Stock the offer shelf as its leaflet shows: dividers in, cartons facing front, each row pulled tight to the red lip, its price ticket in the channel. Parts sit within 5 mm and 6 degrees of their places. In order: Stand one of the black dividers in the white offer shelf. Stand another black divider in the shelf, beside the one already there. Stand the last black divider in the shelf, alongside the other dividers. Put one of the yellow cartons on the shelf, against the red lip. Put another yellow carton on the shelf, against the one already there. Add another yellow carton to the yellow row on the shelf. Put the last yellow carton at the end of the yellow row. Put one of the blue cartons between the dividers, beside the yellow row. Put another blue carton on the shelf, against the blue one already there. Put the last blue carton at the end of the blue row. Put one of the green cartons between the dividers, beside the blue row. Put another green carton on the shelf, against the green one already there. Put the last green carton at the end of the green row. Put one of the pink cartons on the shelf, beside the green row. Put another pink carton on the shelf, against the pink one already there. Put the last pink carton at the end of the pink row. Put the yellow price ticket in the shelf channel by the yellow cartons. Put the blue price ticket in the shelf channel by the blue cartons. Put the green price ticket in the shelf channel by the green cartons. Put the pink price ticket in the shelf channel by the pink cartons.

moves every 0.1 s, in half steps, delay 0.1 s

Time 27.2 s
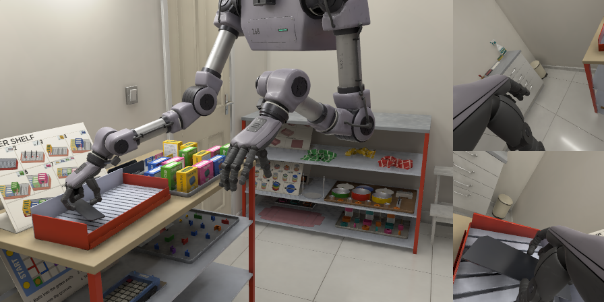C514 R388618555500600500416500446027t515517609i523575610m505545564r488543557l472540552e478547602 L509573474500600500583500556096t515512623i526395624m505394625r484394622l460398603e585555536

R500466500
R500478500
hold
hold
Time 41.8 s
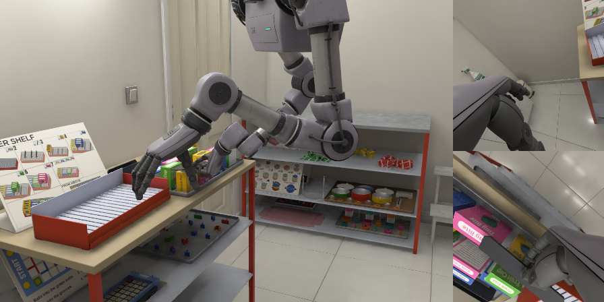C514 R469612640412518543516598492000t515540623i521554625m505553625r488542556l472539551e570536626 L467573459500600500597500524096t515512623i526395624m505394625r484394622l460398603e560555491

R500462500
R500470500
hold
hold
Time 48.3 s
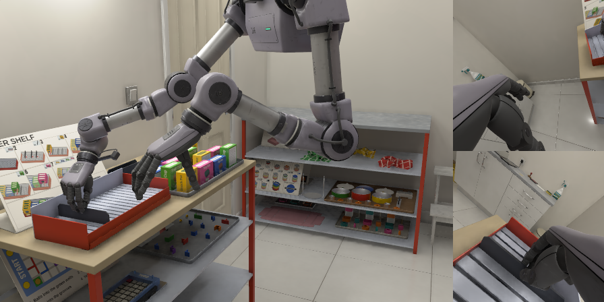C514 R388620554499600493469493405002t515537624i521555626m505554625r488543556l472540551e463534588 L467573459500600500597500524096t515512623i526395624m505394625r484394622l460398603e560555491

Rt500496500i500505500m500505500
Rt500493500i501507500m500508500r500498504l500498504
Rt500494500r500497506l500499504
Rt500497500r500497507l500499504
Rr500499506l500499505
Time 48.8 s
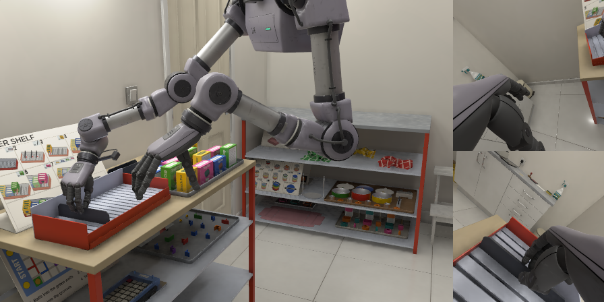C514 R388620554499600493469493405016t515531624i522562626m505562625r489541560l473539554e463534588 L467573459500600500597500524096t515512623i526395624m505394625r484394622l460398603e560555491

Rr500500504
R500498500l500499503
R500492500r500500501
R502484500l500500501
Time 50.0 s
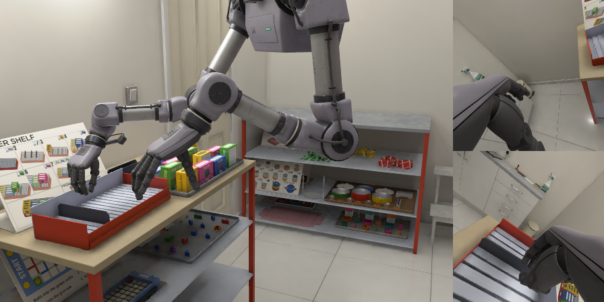C514 R391609569498600494448494415008t515536624i521559625m505559625r489540565l473538559e483548601 L467573459500600500597500524096t515512623i526395624m505394625r484394622l460398603e560555491

R519500609500548500500r500500501l500500501
R520500606502546500500t500499500
R519498609502546500500
R520500606502544498500
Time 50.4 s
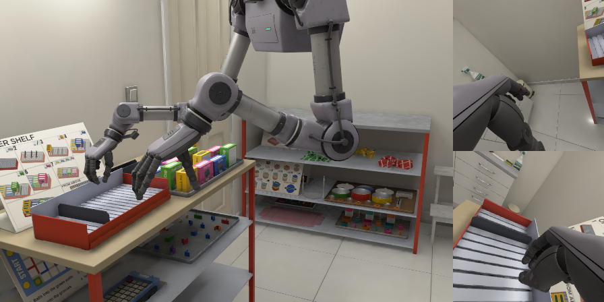C514 R394608590497600496425495434013t515533625i522561625m505561625r489540566l473537559e492552612 L467573459500600500597500524096t515512623i526395624m505394625r484394622l460398603e560555491

R520500608502544498500
R518500607502546500500
R518500607502546500500
R520500606502546498500
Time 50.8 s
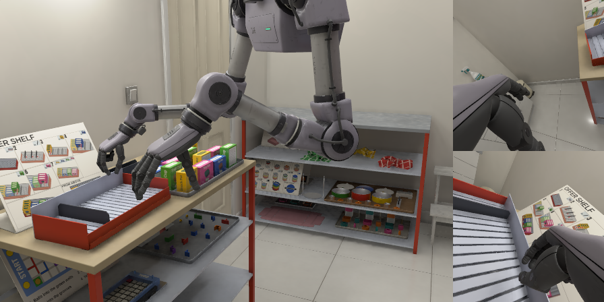C514 R398608613497600498407496463013t515533624i522561625m505561625r489540566l473538560e502551627 L467573459500600500597500524096t515512623i526395624m505394625r484394622l460398603e560555491

R520498606502546498500
R518498607502546500500
R518500607502546500500
R520500606502546498500
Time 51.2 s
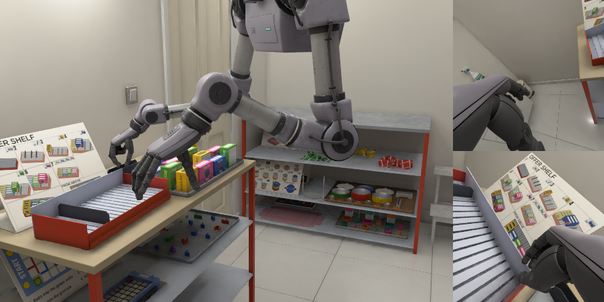C514 R403608638498600499400498500013t515533624i522561625m505561625r489540566l473538560e509546642 L467573459500600500597500524096t515512623i526395624m505394625r484394622l460398603e560555491

R520498606500546498500
R518498607500546498500
R519500609502546498500
R517508603502544498500
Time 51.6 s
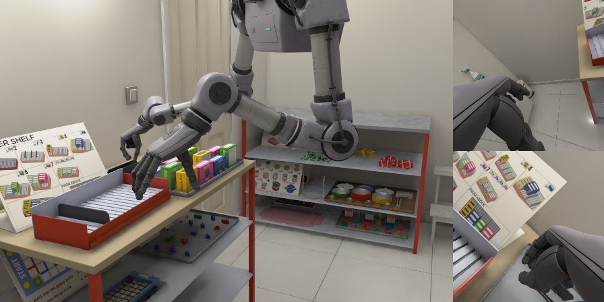C514 R406608658499600499404499529013t515533624i522561625m505561625r489540566l473538560e510541649 L467573459500600500597500524096t515512623i526395624m505394625r484394622l460398603e560555491

R518524594502542500500
R514540577500534500500
R507546543500520500500
R503540516
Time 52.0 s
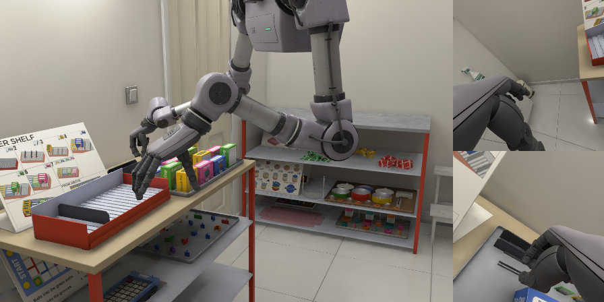C514 R409612679500600500417500556013t515533624i522561625m505561625r489540566l473538560e507539652 L467573459500600500597500524096t515512623i526395624m505394625r484394622l460398603e560555491

R500522502502502500500
R500506500
hold
hold
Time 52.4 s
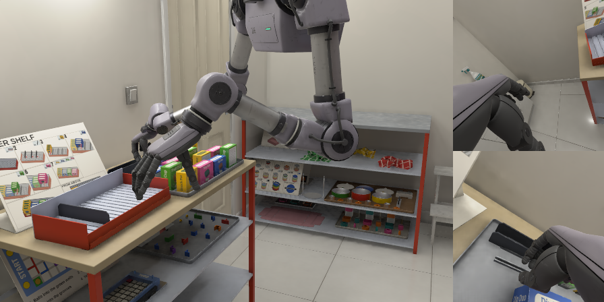C514 R410617681500600500419500559013t515533624i522561625m505561625r489540566l473538560e505541649 L467573459500600500597500524096t515512623i526395624m505394625r484394622l460398603e560555491

B498497502
B494487510
B487473521
B481460530
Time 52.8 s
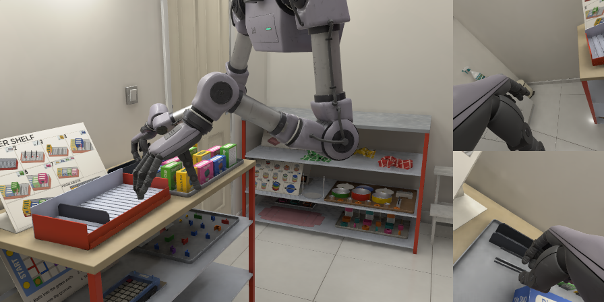C514 R408618681500600500418500557013t515533624i522561625m505561625r489540566l473538560e503541654 L469573461500600500597500526096t515512623i526395624m505394625r484394622l460398603e563555497

B477453536
B476450538
B479454535
B483462529
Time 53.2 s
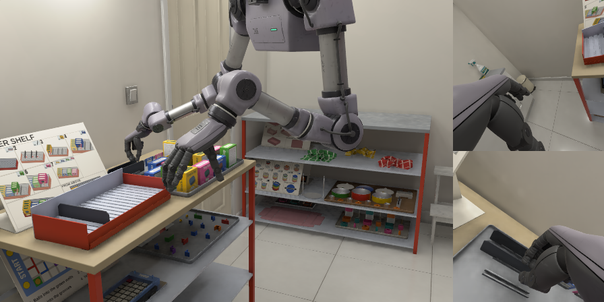C514 R399617689500600500412500548013t515533624i522561625m505561625r489540566l473538560e496541671 L483573476500600500593500536096t515512623i526395624m505394625r484394622l460398603e572555522

B488474520
B494489509
hold
hold
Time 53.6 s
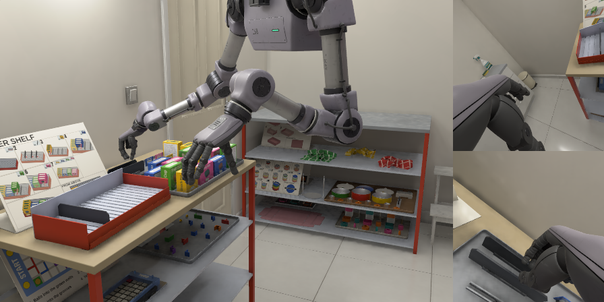C514 R394617692500600500410500544013t515533624i522561625m505561625r489540566l473538560e493541677 L489573484500600500591500540096t515512623i526395624m505394625r484394622l460398603e575555531

hold
hold
hold
hold
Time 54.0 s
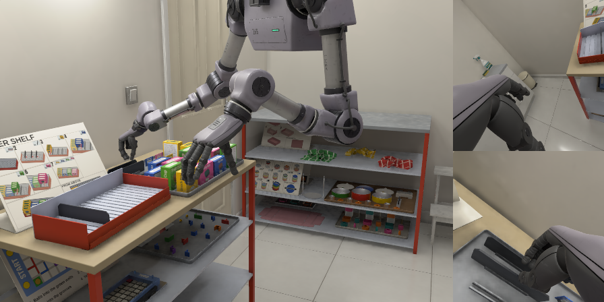C514 R395617691500600500410500544013t515533624i522561625m505561625r489540566l473538560e494541676 L489573483500600500592500540096t515512623i526395624m505394625r484394622l460398603e574555530

R502518498
R503536493502500502500
R504546491
R503540495t500502500i500498500m500499500
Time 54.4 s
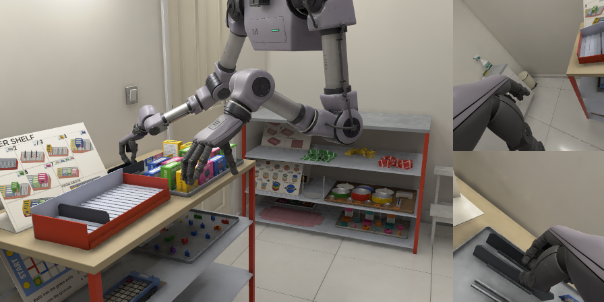C514 R395623690499600501410499544013t515533624i522561625m505561625r489540566l473538560e492543672 L489573483500600500592500540096t515512623i526395624m505394625r484394622l460398603e574555530

R500526500t500505500i499495500m500496500
R498512500t500505500i499494500
R500504500t500505500i499494500m500495500
R500502502t500505500i499494500m500495500
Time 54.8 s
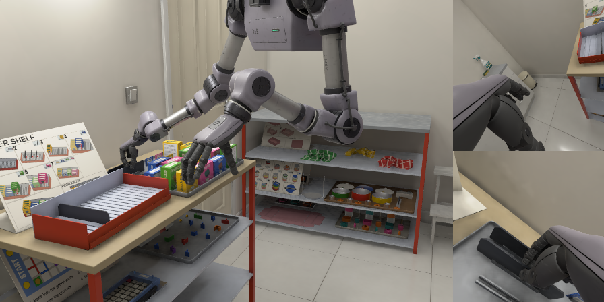C514 R395627690499600501410499544003t515538625i521556626m505557625r489540566l473538560e490544669 L489573483500600500592500540096t515512623i526395624m505394625r484394622l460398603e574555530

R500502500t500503500i500496500m500495500
Rt500500499i500499499m500498500
Rt501509497i500495498m500498499r500500499l500500499
R502502500t502516494i499492497m500496497r500500497l500500497
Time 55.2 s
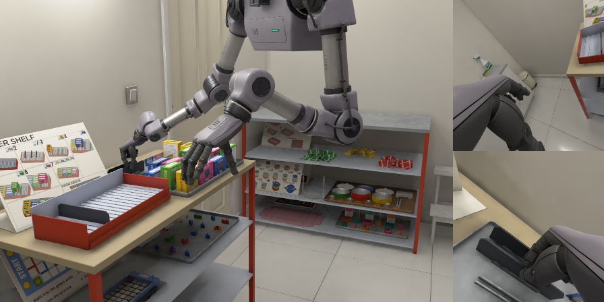C514 R395627690499600501410499544001t515537625i521554626m505554626r489540566l473538560e490544669 L489573483500600500592500540096t515512623i526395624m505394625r484394622l460398603e575555530

Rt502520492i499490496m500494496
Rt502519493i499489496m500493496r500500497
R500498500t502518494r500500497l500500498
R500492500l500500498
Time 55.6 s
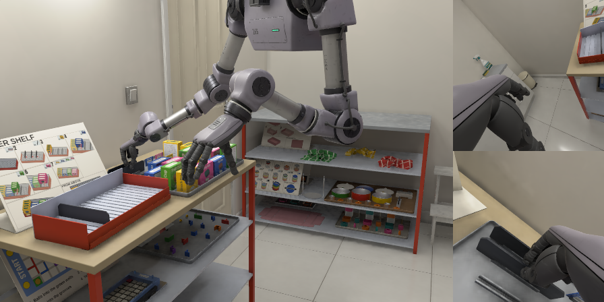C514 R395627690499600501410499544000t515540624i521554626m505554625r489540562l473538556e490544669 L489573483500600500592500540096t515512623i526395624m505394625r484394622l460398603e574555530

R500484500r500500497l500500498
R500476502r500500497l500500498
R500466502
R498454500r500501497l500501498
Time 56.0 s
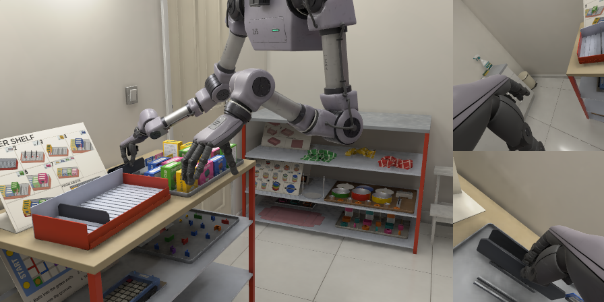C514 R395623690499600501410499544000t515540625i521554626m505554625r489540559l473538554e492543671 L489573483500600500592500540096t515512623i526395624m505394625r484394622l460398603e575555530

R499438496500498500500
R500414490500494500500
R503414467498486500500r500501499l500501499
R505428436498472500500
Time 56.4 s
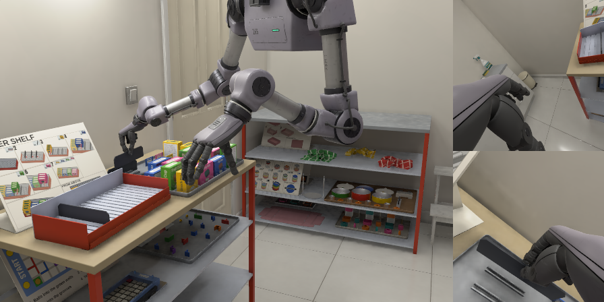C514 R395606687498600501408498540000t515541625i521554626m505554625r488541557l473539552e498537684 L489573483500600500592500540096t515512623i526395624m505394625r484394622l460398603e575555530

R506456411500462500500
R505476399500456500500i499488495r500501499l500501499
R507490394498454500500
R508494392498454500500
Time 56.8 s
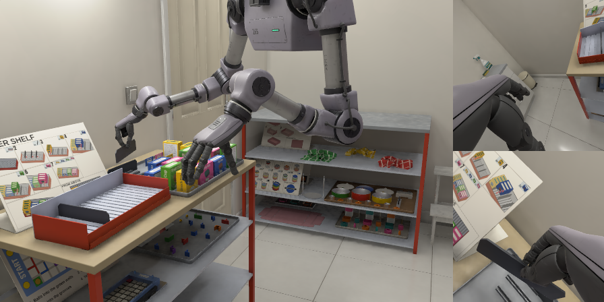C514 R397600667498600501401498511000t515540625i521554626m505554625r488543556l472540551e501538683 L489573483500600500592500540096t515512623i526395624m505394625r484394622l460398603e574555530

R508494392498452500500
R506494392498452502500
R506494392498454502500
R508494390498454500500
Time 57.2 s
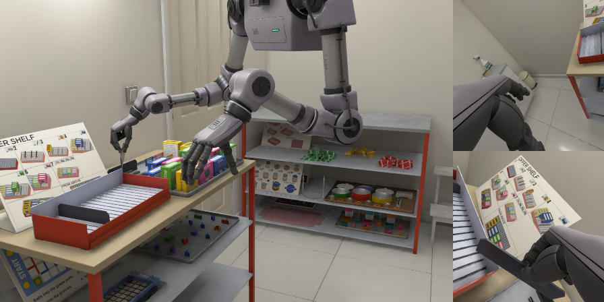C514 R398599647496600500402496480000t515540625i521554626m505554625r488543555l472540551e502543676 L489573483500600500592500540096t515512623i526395624m505394625r484394622l460398603e574555530

R507494394498454500500
R506494392498452500500
R507494394498454500500
R507494394498454500500
